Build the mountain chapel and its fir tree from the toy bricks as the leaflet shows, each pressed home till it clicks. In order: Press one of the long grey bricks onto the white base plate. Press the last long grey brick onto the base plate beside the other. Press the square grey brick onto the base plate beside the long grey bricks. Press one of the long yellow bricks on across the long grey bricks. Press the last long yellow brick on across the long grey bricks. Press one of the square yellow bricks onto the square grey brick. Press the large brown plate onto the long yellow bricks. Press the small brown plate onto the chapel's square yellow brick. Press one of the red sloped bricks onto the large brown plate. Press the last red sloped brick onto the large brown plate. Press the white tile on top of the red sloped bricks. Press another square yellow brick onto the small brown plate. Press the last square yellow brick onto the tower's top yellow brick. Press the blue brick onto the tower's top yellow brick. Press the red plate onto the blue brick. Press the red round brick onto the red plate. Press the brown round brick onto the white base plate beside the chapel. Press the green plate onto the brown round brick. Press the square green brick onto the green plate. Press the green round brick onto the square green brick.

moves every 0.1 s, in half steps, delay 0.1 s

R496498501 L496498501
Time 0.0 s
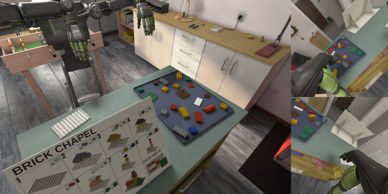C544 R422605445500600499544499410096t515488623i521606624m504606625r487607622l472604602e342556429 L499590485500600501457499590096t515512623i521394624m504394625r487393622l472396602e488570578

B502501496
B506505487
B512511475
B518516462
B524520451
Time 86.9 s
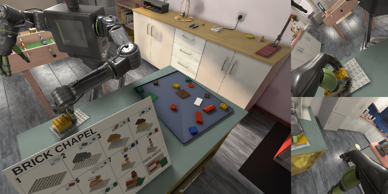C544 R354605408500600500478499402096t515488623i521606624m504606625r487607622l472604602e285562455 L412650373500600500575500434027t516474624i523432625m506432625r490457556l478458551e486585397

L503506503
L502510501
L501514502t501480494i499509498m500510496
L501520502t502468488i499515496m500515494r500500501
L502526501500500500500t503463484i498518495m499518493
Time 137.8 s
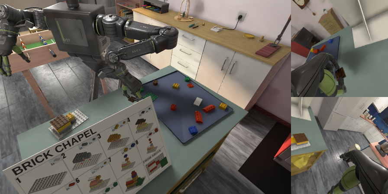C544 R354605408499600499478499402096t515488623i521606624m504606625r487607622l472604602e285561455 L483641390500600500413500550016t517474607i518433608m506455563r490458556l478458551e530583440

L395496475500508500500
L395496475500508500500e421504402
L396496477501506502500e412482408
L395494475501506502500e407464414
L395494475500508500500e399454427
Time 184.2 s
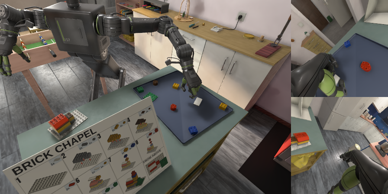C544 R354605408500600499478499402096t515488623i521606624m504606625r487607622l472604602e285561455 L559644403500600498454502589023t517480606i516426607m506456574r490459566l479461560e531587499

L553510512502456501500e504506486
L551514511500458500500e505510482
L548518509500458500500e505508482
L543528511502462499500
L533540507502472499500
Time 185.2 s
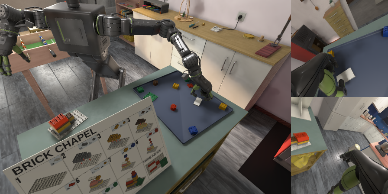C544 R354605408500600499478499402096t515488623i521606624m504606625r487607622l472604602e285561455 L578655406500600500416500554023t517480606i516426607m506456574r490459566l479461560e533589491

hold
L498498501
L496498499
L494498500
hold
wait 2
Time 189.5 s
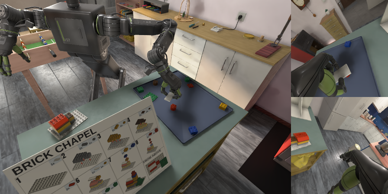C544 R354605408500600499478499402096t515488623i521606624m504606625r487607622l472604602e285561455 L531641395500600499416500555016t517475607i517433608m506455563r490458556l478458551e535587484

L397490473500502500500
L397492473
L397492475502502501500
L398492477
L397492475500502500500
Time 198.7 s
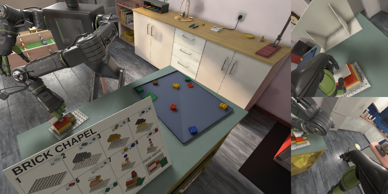C544 R353605408500600499478499402096t515488623i521606624m504606625r487607622l472604602e285561455 L405643362509600503420506559016t517475607i517433608m506455563r490457556l478458551e451573392

L502508501
Le498498501
hold
hold
hold
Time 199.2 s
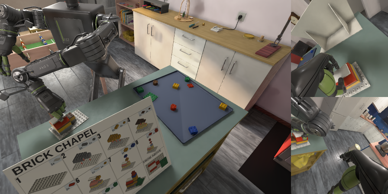C544 R353605408500600499478499402096t515488623i521606624m504606625r487607622l472604602e285561455 L405644362509600502420506559016t517475607i517433608m506455563r490457556l478458551e451573392

L503498503
L503494503
L502494501502500501500
L504494501503500503500
L504496501501500504500
L502498501
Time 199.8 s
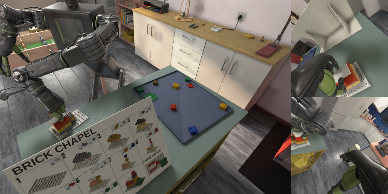C544 R353605408500600500478500402096t515488623i521606624m504606625r487607622l472604602e285561455 L405644362508600504420504559016t517475607i518433608m506455563r490457556l478458551e451573392

L501504502
L501506502
L502506501
hold
hold
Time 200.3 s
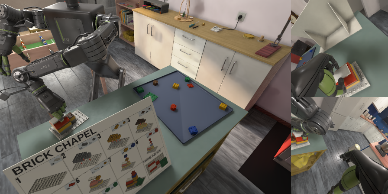C544 R353605408500600499478499402096t515488623i521606624m504606625r487607622l472604602e285561455 L405644362508600504420504559016t517475607i517433608m506455563r490457556l478458551e452573392

L502496501
L503490503
L502488501i501508497
hold
hold
hold
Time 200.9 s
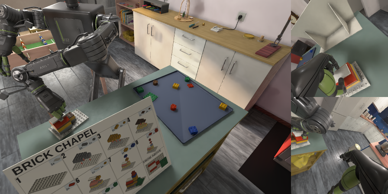C544 R353605408500600500478500402096t515488623i521606624m504606625r487607622l472604602e285561455 L405643362508600504420504559016t517475607i517433608m506455563r490457556l478458551e452573392

hold
L501498502
L501500502
L501502504
L503502503
L502502501t501491496
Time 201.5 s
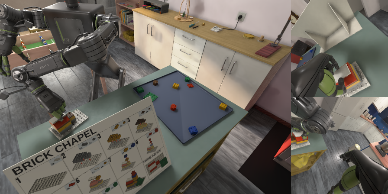C544 R353605408500600499478499402096t515488623i521606624m504606625r487607622l472604602e285561455 L405643363508600504420504559016t517475607i517433608m506455563r490457556l478458551e452573392

L502502501
L501504502
L501506502
hold
hold
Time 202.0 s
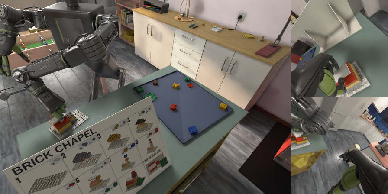C544 R353605408500600499478499402096t515488623i521606624m504606625r487607622l472604602e285561455 L405644362508600504420504559016t517475607i517433608m506455563r490457556l478458551e452573392

L502500501
L503494503
hold
L504494501501500502500
L504496501
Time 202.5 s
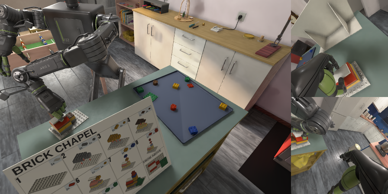C544 R353605408500600500478500402096t515488623i521606624m504606625r487607622l472604602e285561455 L405644363508600504420504559016t517475607i517433608m506455563r490457556l478458551e452573392

L503498503
L501504504
L501506502
L502506501
hold
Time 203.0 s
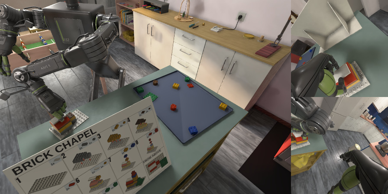C544 R353605408500600499478499402096t515488623i521606624m504606625r487607622l472604602e285561455 L405644363507600504420503559016t517475607i517432608m506455563r490457556l478458551e453574392

hold
L502500501
L502494501
hold
hold
L503496503
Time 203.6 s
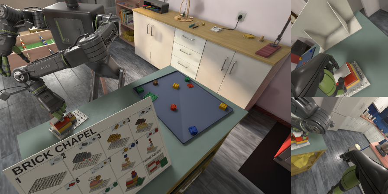C544 R353605408500600500478500402096t515488623i521606624m504606625r487607622l472604602e285561455 L405644362507600505420503560016t517475607i517433608m506455563r490457556l478458551e453573392

L503498503
L502502501
L502506501
L502506501
hold
Lt499492497
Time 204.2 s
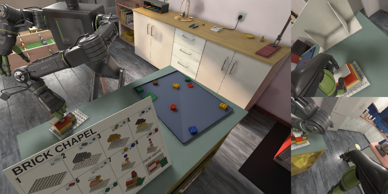C544 R353605408500600499478499402096t515488623i521606624m504606625r487607622l472604602e285561455 L405644363507600504420503559016t517475606i517432608m506455563r490457556l478458551e453574392

hold
L502504501
L502496501
L502490501
L502490501
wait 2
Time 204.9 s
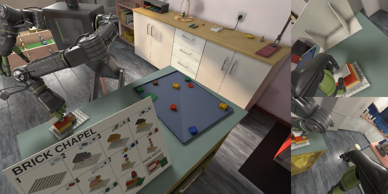C544 R353605408500600500478500402096t515488623i521606624m504606625r487607622l472604602e285561455 L406643362507600505420503560016t516474607i517432608m506455563r490457556l478458551e453573392

hold
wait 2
L501500502
hold
L503502503
L502504501e498500501
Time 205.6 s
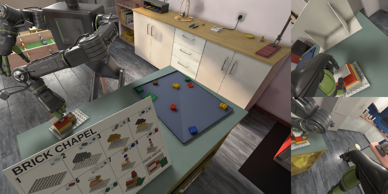C544 R353605408500600499478499402096t515488623i521606624m504606625r487607622l472604602e285561455 L405643363507600504420503559016t516474607i517432608m506455563r490457556l478458551e453573392

L502506501e496496501
Le498500501
hold
L502504501
hold
hold
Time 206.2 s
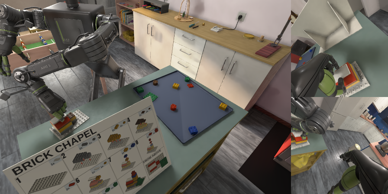C544 R353605408500600499478499402096t515488623i521606624m504606625r487607622l472604602e285561455 L406644363507600504420503559016t516474607i517432608m506455563r490457556l478458551e453573392

L502498501
L502494501
L502492501
L503494503
hold
L502500501
L502504501
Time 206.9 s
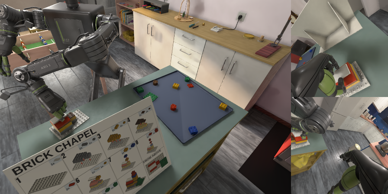C544 R353605408500600500478499402096t515488623i521606624m504606625r487607622l472604602e285561455 L406643363507600504420503559016t516474607i517432608m506455563r490457556l478458551e453573392

L502506501
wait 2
L502500501t501496499i501505499
L502496501t500500501i500501500
L501494502t500502500i500498500
L501494502t499503500i499496499
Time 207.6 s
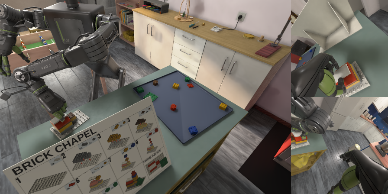C544 R353605408500600499478499402096t515488623i521606624m504606625r487607622l472604602e285561455 L406644363507600504420503559016t517475607i517433608m506455563r490457556l478458551e453573392

L501492502
L503490503t501495500i501505500m500501512r500503510l501503509
L507488502496500507500t502491499
L509490504491500513500t501494498i501505498m500500508r500502507l501502506
L507492502493500510500t500498500i500504500m500500503r500500503l500500502
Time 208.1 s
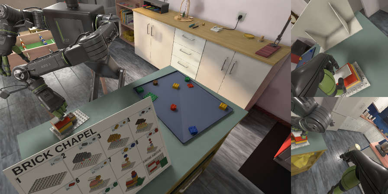C544 R353605408500600499478499402096t515488623i521606624m504606625r487607622l472604602e285561455 L406642363505600503420502559013t517473607i518434608m506457571r490460563l479461557e455572392

Lt500496500i500505500m500500501
L501500502t500499501i500504501
Lt500498500i500503500
L501502502t500498500
L502502501t501496497i501506497m500500499r500500499
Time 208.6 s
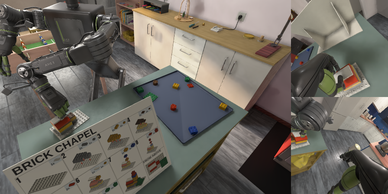C544 R353605408500600499478499402096t515488623i521606624m504606625r487607622l472604602e285561455 L406642363500600500420500559005t517468607i518439608m506457574r490460566l479461559e458572392

L502504501t502489494i503512494m500500497r500500497l500500498
L502506501t500500499i500502499m500499500r500500499l501500500
L501508502t500502502i499496502m500500501r500500501l500500501
L501510502t499504503i498493504
L501512502t500502502
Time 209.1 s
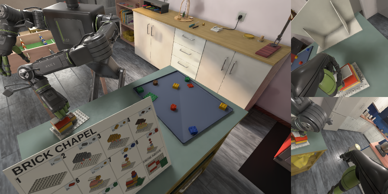C544 R354605408500600499478499402096t515488623i521606624m504606625r487607622l472604602e285561455 L406643363500600500420500559000t518464604i519444606m506456573r490460565l479461559e457573392

L503518503i499496502
L503526503t500502502i499496503
L503534503
L504532501t500504504i499496504
Le494506500
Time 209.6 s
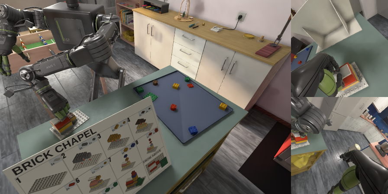C544 R353605408500600499478499402096t515488623i521606624m504606625r487607622l472604602e285561455 L406645363500600498419501559000t518464604i519442605m506457574r490460566l478461560e457574392

Lt500504505i498495506
Li498494506
L505526503t500505505i498493506
L503512503t500505505i498493507
L502494501t500506505
